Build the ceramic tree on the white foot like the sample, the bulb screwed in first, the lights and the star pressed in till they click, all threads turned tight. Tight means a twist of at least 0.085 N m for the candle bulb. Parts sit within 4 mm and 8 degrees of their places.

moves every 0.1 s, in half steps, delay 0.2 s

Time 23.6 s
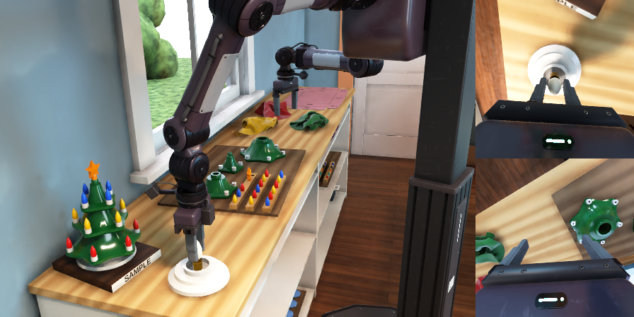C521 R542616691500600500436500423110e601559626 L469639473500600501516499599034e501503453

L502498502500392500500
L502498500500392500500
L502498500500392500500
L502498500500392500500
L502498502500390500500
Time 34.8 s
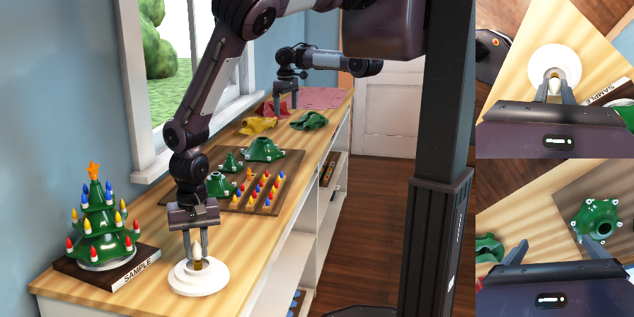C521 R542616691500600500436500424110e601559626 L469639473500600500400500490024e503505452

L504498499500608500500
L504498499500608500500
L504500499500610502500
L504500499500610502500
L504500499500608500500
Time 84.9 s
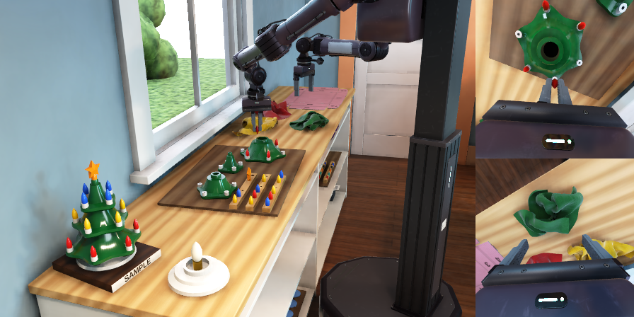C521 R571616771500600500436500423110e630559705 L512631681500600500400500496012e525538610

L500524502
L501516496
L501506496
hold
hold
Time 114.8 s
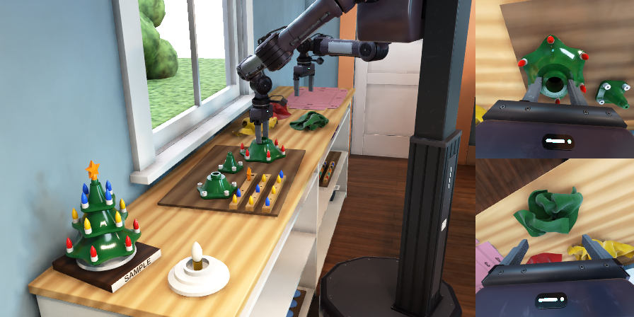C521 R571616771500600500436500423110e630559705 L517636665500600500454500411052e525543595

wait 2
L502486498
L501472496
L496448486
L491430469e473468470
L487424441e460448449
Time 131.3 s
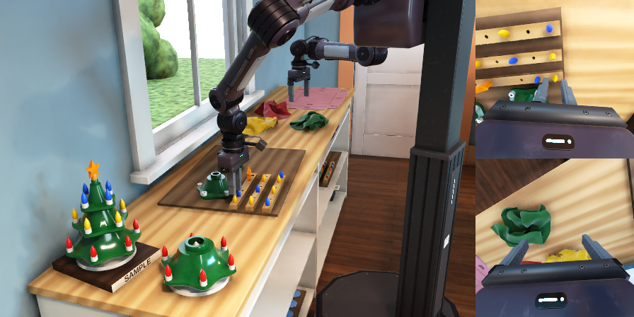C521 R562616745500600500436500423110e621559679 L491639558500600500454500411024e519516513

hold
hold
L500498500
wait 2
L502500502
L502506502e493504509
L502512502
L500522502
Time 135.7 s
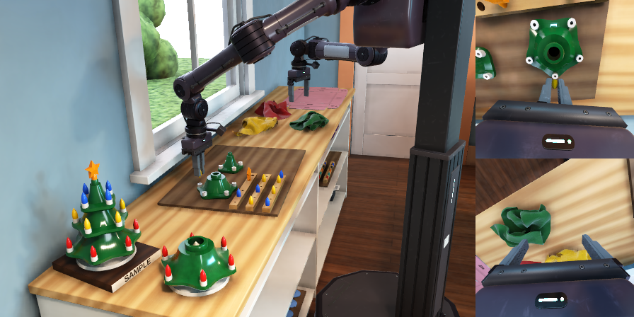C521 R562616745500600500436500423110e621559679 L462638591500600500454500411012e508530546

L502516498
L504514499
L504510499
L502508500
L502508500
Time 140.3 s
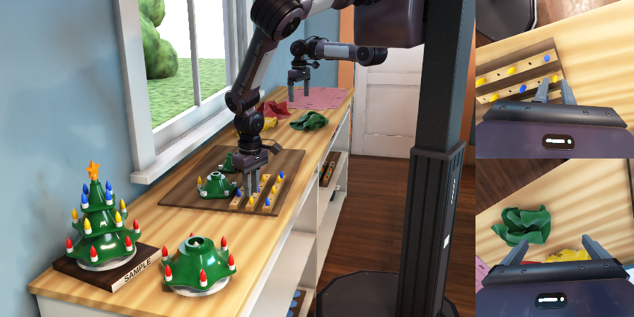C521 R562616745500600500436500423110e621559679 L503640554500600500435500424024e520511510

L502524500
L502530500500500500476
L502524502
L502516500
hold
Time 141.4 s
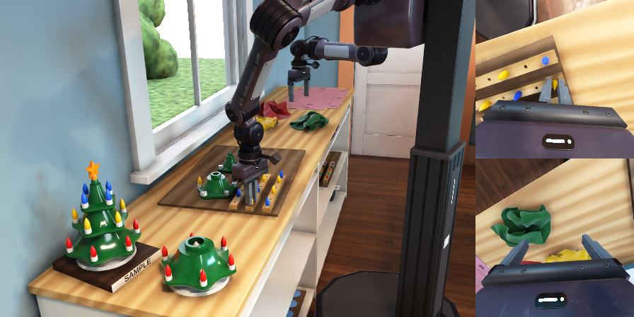C521 R562616745500600500436500423110e621559679 L503647555500600500435500424012e520517512

L500464502500502500500
L485452519500506500500
L467450537500508500500
L451456552500510500500
L444468559500512500500
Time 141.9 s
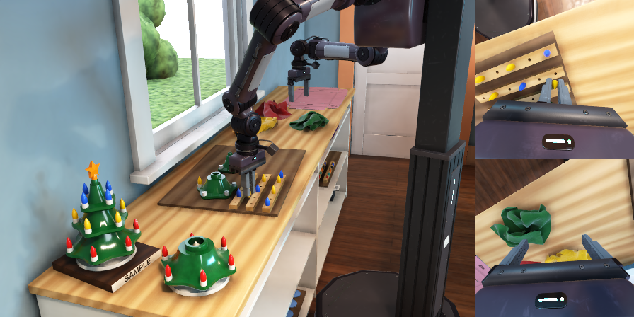C521 R562616745500600500436500423110e621559679 L500639558500600500433500426012e520514511

L446480557498512500500e476526542
L455490549498508500500
L471506535500506500500
L487520518500504502500
L495520507500502502500
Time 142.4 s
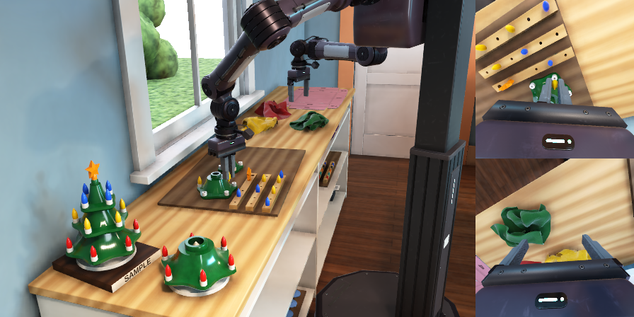C521 R562616745500600500436500423110e621559679 L485634573501600500426500433012e514519521

L500514502
hold
hold
hold
hold
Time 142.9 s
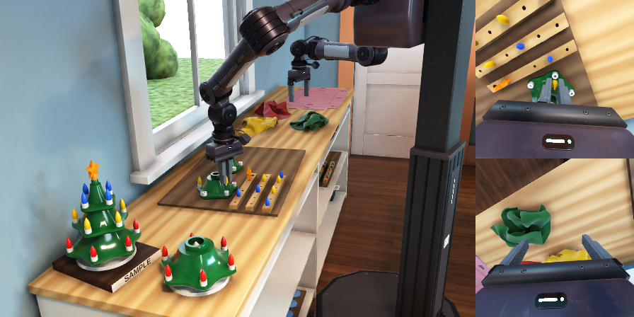C521 R562616745500600500436500423110e621559679 L484638574500600500426500433012e514522523

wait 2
L502506498
L504514497
L504516499
L502516500
L502514500
L502510500
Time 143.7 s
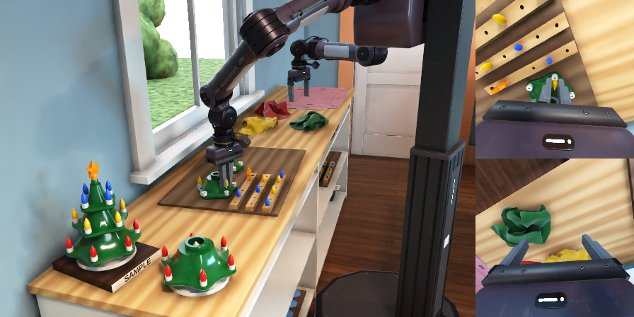C521 R562616745500600500436500423110e621559679 L484640573500600500426500433012e514523524

L502508500
L502508500
hold
L502502500
hold
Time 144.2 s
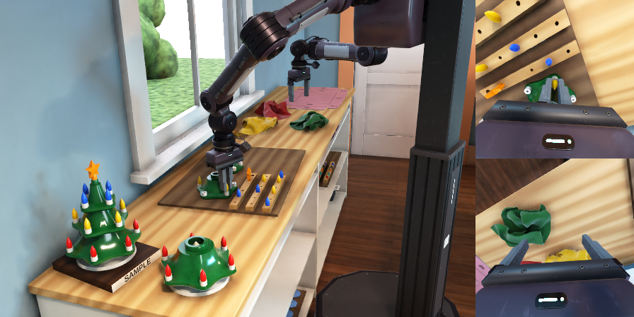C521 R562616745500600500436500423110e621559679 L484644573500600500426500433012e514525525

hold
L502512500
L502520500
L502518500
hold
L504506499
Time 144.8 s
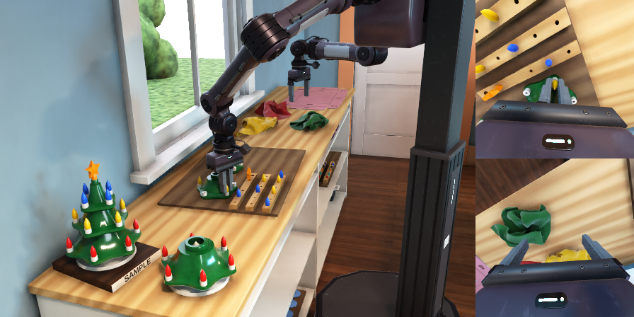C521 R562616745500600500436500423110e621559679 L484645573500600500426500433012e514526526

L504500499500502500512
L504496499
L504494499
hold
hold
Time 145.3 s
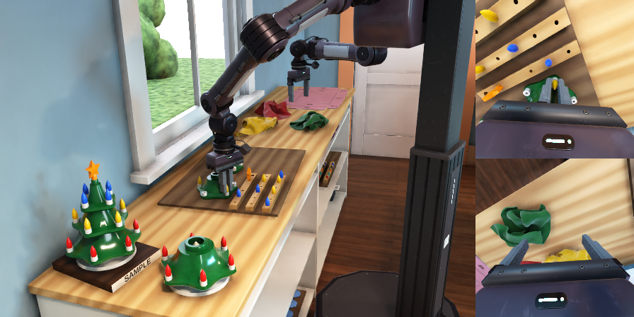C521 R562616745500600500436500423110e621559680 L484645573500600500425500434012e514526525

L502496500
hold
hold
hold
hold
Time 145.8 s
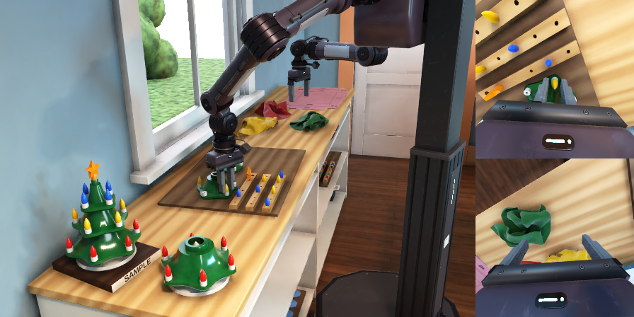C521 R562616745500600500436500423110e621559679 L484645573500600500425500434024e514526525

L504482499
L506466501
L520454513500506500500
L540452526500512500500
L561466541500516500500
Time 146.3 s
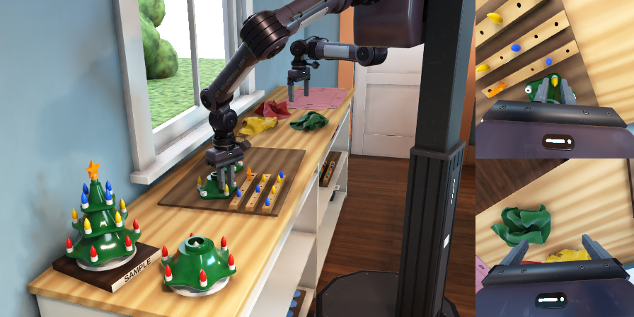C521 R562616745500600500436500423110e621559679 L485640574500600500425500434024e514522523

L577484553500520500500
L581496556500522498500e492518526
L577500553500520500500
L566504547500518500500
L556510538500516500500
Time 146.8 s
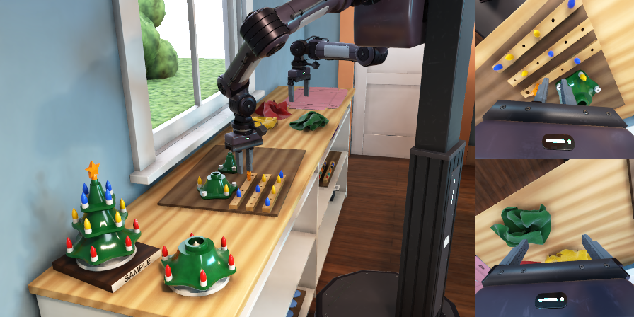C521 R562616745500600500436500423110e621559679 L503634587500600500414500448024e513524525

L543516528500512500500
L529520518500508500500
L515520508500506500500
L506514501
L502506500
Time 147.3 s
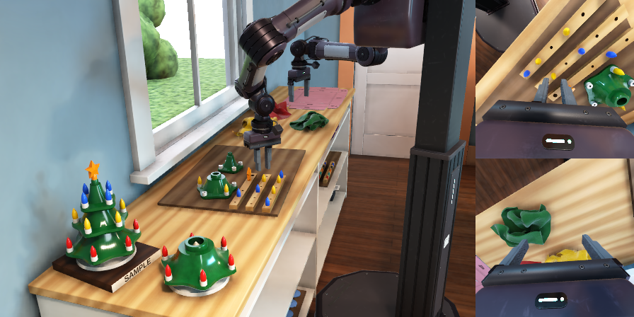C521 R562616745500600500436500423110e621559679 L514638595500600500409500459024e513529530

hold
hold
L500504498
L500512498
L502524498
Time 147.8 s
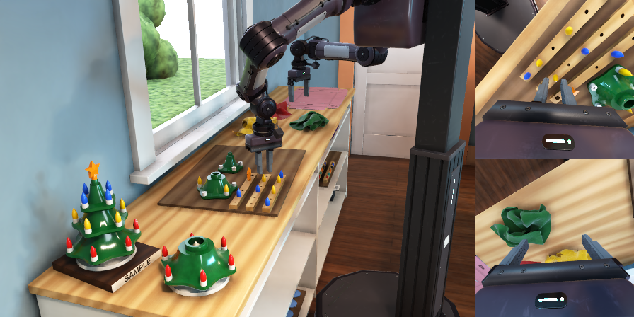C521 R562616745500600500436500423110e621559679 L515640595500600500408500460024e514531531

L502530500500500500476
L502526500
L502516498
L502506500
hold
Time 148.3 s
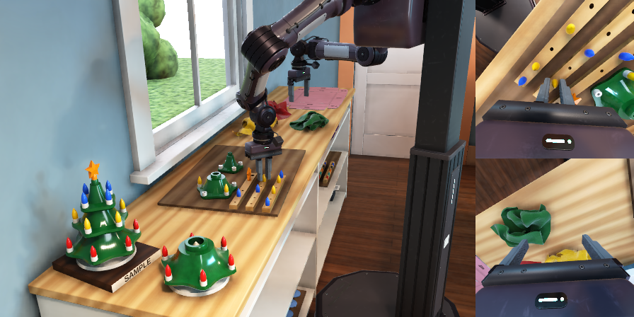C521 R562616745500600500436500423110e621559679 L514647595500600500408500460013e514533533

hold
hold
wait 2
L502488500
L500472500
L494448499502506500500
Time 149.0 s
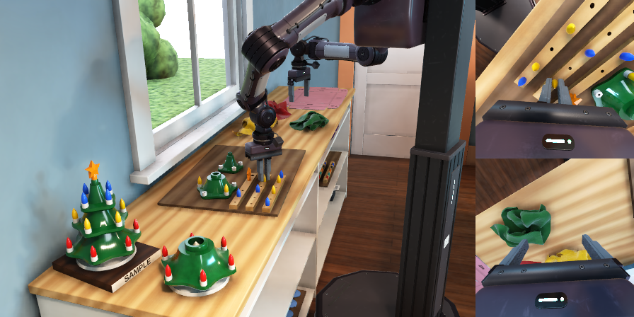C521 R562616745500600500436500423110e621559679 L514646595500600500408500460012e514534533

L484434500500512500500
L458438504500514500500
L433450510500516500500e482474513
L413472513500518500500
L409492514500518500500
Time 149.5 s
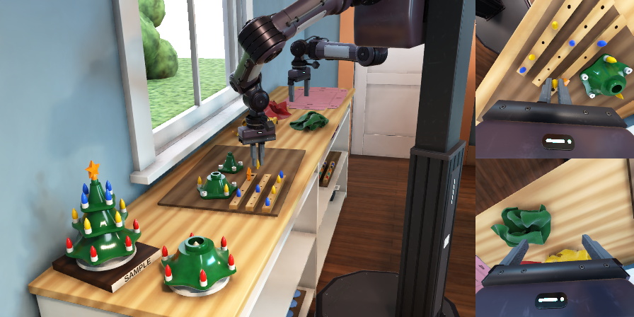C521 R562616745500600500436500423110e621559679 L507632596500600501405500468012e513527530

L415504511500516500500
L421508510500516502500
R504498497 L433512510500514502500
L447516508500510502500
L466522503500508502500
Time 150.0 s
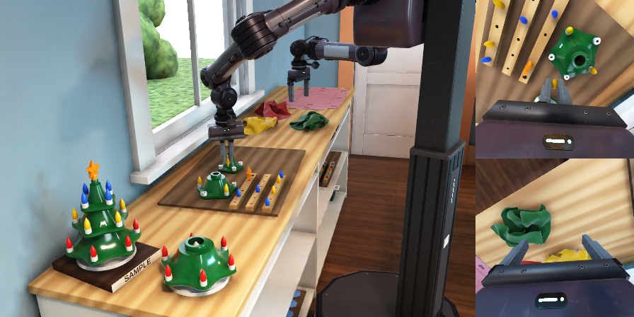C521 R562616745500600500436500423110e621559679 L481632599501600501401501485012e508527540

L484526502
L496520501500502500500
L500512500
hold
L504500499
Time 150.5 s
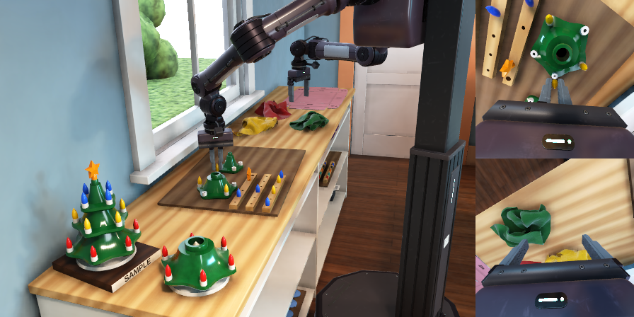C521 R562616745500600500436500423110e621559679 L476638600500600501401501489012e508529544

hold
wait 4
L502504498
L501508496
L504510497
L504510499
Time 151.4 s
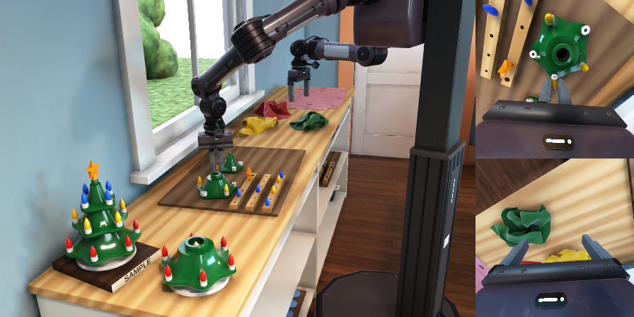C521 R562616745500600500436500423110e621559679 L476640600500600501401501489012e508530545

L504510499
L502510500
L502510500
L502508500
hold
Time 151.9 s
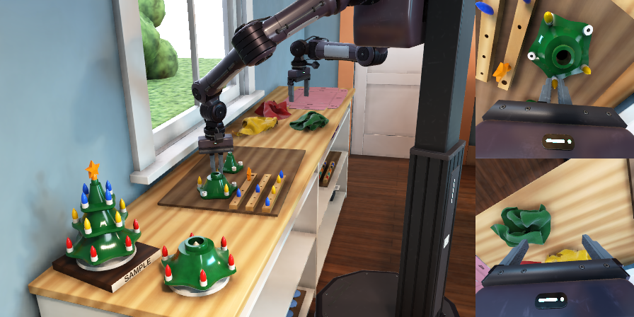C521 R562616745500600500436500423110e621559679 L476643600501600501401501489012e509531546

L504504497
hold
hold
L502514498
L502522498
L502520498
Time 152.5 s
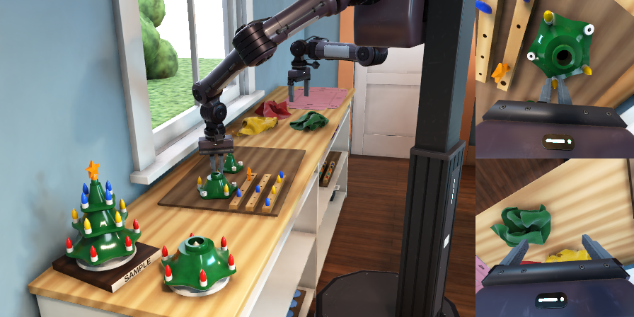C521 R562616745500600500436500423110e621559679 L476643600500600501401500489012e509532547

hold
L504506497
L504500497500500500512
L504496497
L504494497
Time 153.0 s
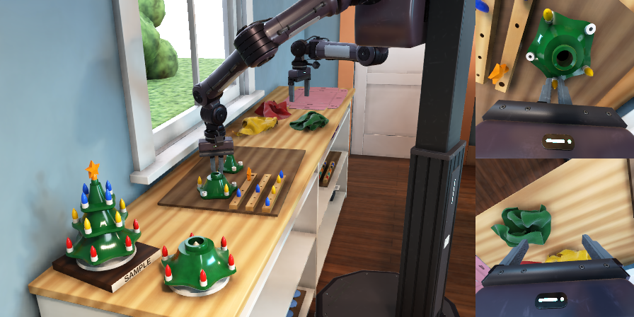C521 R562616745500600500436500423110e621559679 L476645600500600501401500489012e509533548

hold
hold
hold
hold
hold
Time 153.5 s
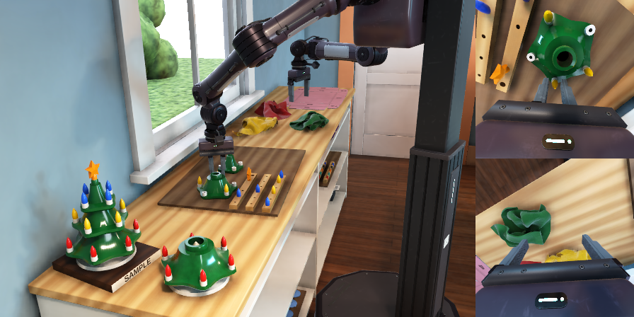C521 R562616745500600500436500423110e621559679 L476644600500600501401500489024e509532547

hold
hold
L502480500
L506464497500502502500
L524456484500506502500
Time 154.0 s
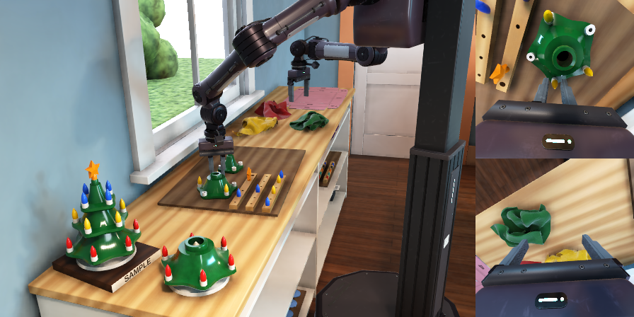C521 R562616745500600500436500423110e621559679 L476644600500600501401501489024e509532546

L548456470500510500500e498468450
L568468455500514500500
L583484447500516500500
L590496442498516500500
L590500442498518498500
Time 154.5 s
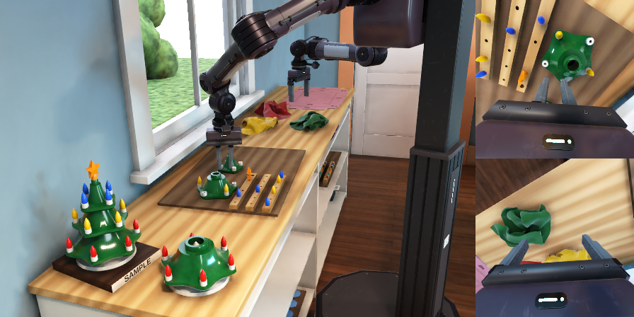C521 R562616745500600500436500423110e621559679 L485634594499600501400499497024e509525534

L587504444500518498500
L583506449500516500500
L574508454500514500500
L561510460500512500500
L548516470500510500500
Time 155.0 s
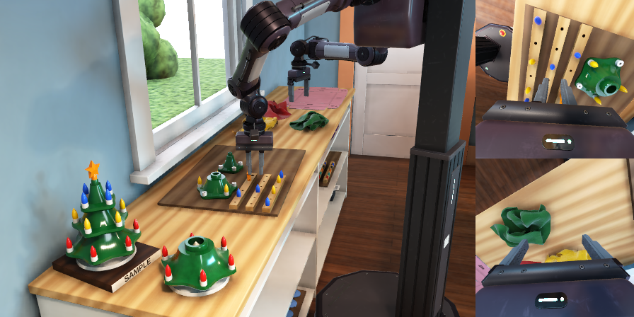C521 R562616745500600500436500423110e621559679 L509634578500600500401500513024e515519519

L533518481500506500500
L519518489500504500500
L508514497
L502506500
hold
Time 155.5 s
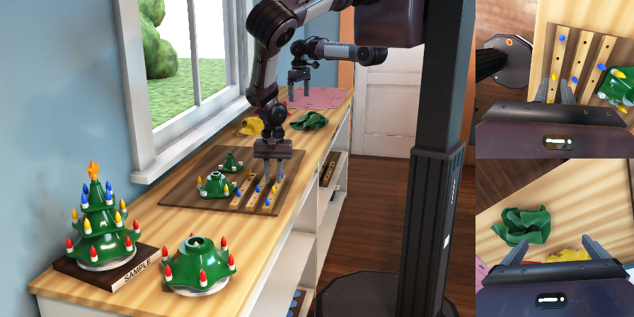C521 R562616745500600500436500423110e621559679 L520639571500600500402500521024e518518515

hold
L502506500
L502514500
L502522500
L500528500500500500476
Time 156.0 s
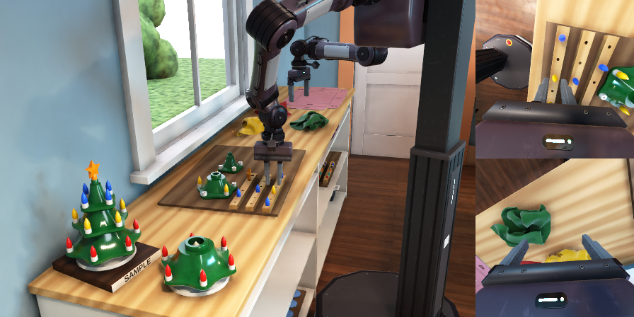C521 R562616745500600500436500423110e621559679 L520640571500600500402500521024e517519516

L502526500
L502516500
L502506500
hold
hold
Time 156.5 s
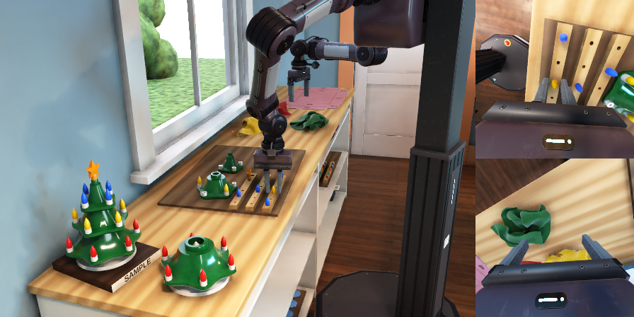C521 R562616745500600500436500423110e621559679 L520647571500600500402500521024e517523518

hold
hold
hold
L502482500
L498462500
L474450502500506500500
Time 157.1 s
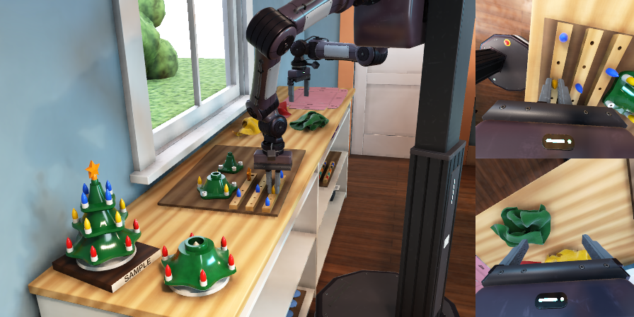C521 R562616745500600500436500423110e621559679 L520647571500600500402500521012e518523518

L444448504500512500500
L420458504500516500500e487478508
L402472507500516500500
L396480506498516500500
L398486505498516500500
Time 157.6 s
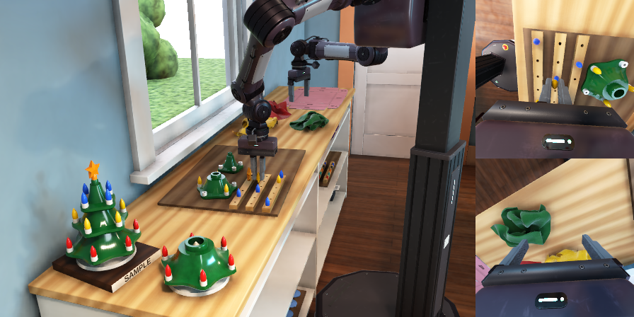C521 R562616745500600500436500423110e621559679 L503634572500600500405500532012e515515517

L398490507500516502500
L404494505500516502500
L414498505500514500500
L428502505500512500500
L450512504498508502500
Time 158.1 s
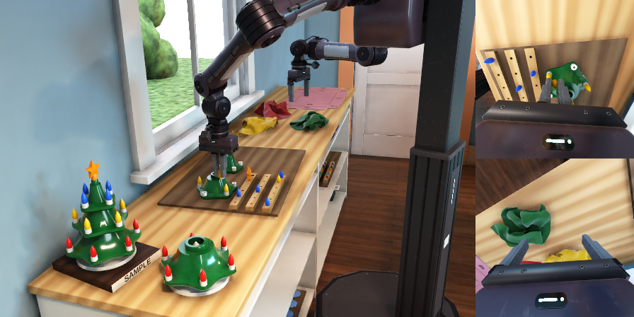C521 R562616745500600500436500423110e621559679 L475633574500600500411500546012e511518525

L470520501498506502500
L488520500
L498514498
L502506500
hold
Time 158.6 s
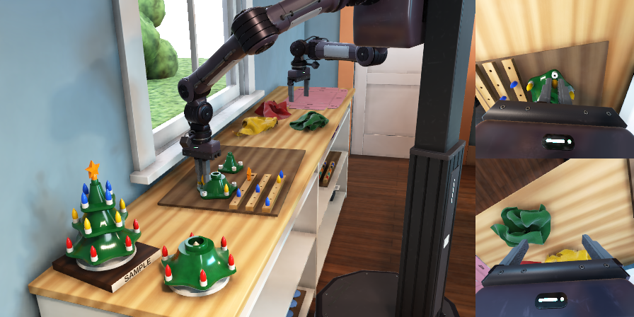C521 R562616745500600500436500423110e621559679 L467637574500600499413500550012e509522532

hold
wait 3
L504504499
L504512499
L504518499
L504518499
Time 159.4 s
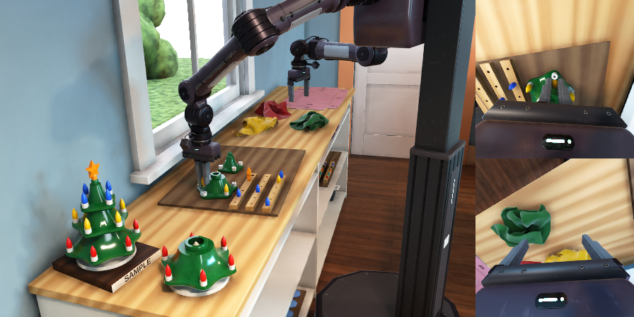C521 R562616745500600500436500423110e621559679 L467639574500600500413500550012e509523533

L504514501
L502510500
L502508500
L502506502
L504504501
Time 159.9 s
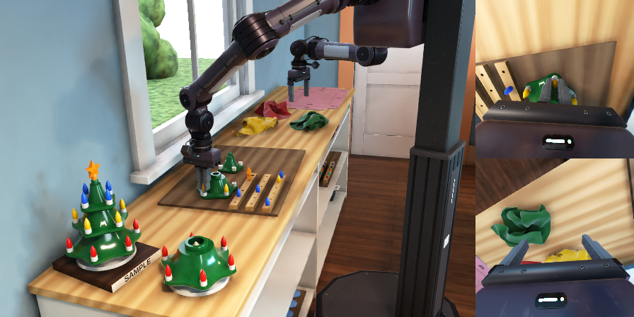C521 R562616745500600500436500423110e621559679 L467643574500600499413500550012e509526535

L504502499
hold
hold
L504512499
L504520499
L504518499
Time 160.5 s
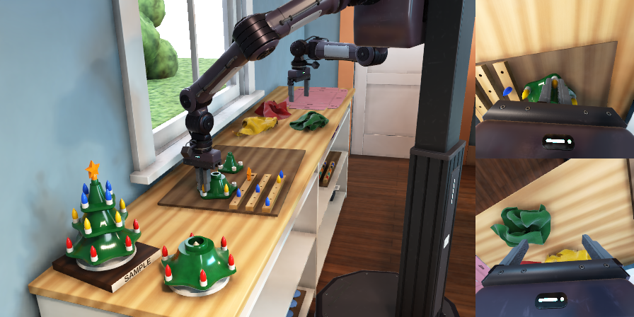C521 R562616745500600500436500423110e621559679 L467644574500600500413500550012e509526535

L504512499
L504506499
L504498499500502500512
L504496499
L504494499
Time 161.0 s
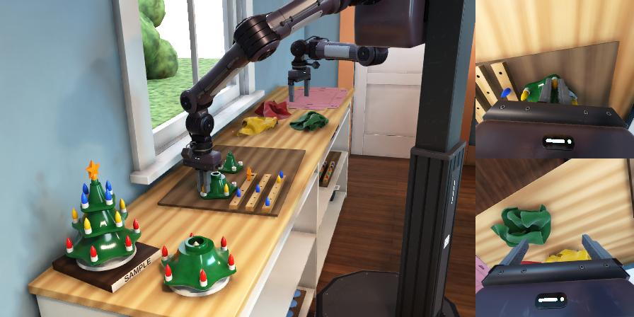C521 R562616745500600500436500423110e621559679 L467645574499600499413500550012e510527536

hold
hold
hold
hold
hold
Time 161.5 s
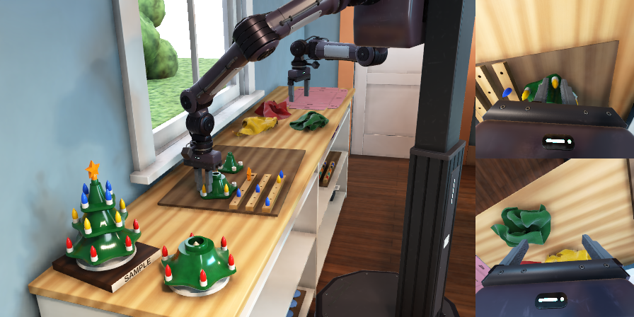C521 R562616745500600500436500423110e621559679 L467645574499600499414500550024e510527536

hold
hold
L502480500
L506462501
L523448507500504500500
L546442511500510500500e499464468
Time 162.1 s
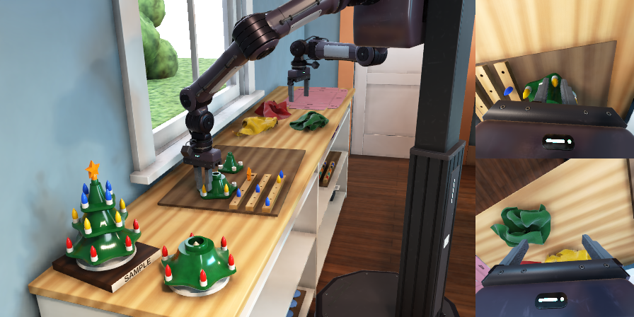C521 R562616745500600500436500423110e621559679 L467641574499600500414500550024e509524533

L574454519500514500500
L595474526500516500500
L602488529500516498500
L602492531500516498500
L604498531500518500500
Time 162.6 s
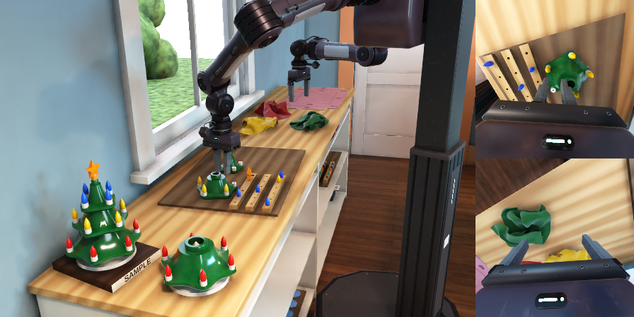C521 R562616745500600500436500423110e621559679 L484631579499600500420499560024e511518525

L604500531502518500500
L602504529502516498500
L595508526500516498500
L582514522500514500500
L568518520500512500500
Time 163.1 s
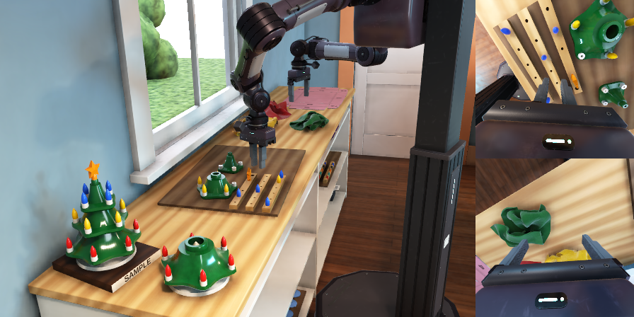C521 R562616745500600500436500423110e621559679 L512632587500600500431500572024e512520524

L551524515500510500500e496522527
L532528509500506500500
L515522504500504500500
L508516499
L502508498
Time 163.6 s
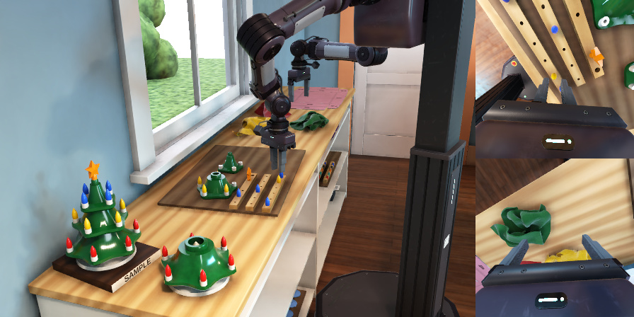C521 R562616745500600500436500423110e621559679 L526638592500600500438500578024e512526530

hold
hold
L500504500
L500512498
L502524498
L502530498500500500476
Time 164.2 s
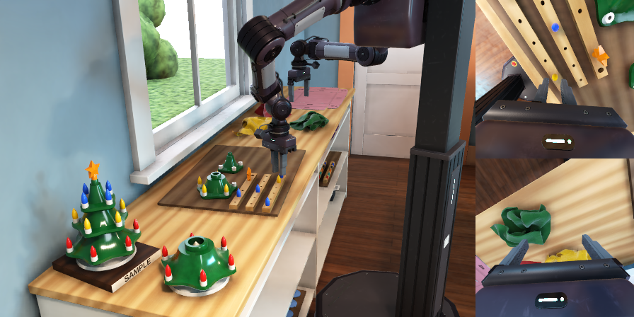C521 R562616745500600500436500423110e621559679 L526640592500600500438500579024e512528530

L502526498
L502516500
L502508500
hold
hold
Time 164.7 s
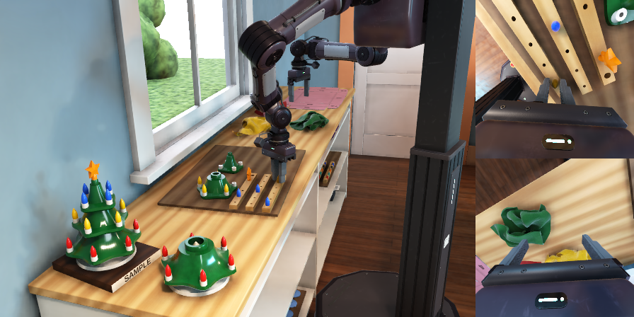C521 R562616745500600500436500423110e621559679 L526647592500600500438500578012e513531532

hold
hold
L502486500
L498470498
L475456498500506500500
L449452496500512500500
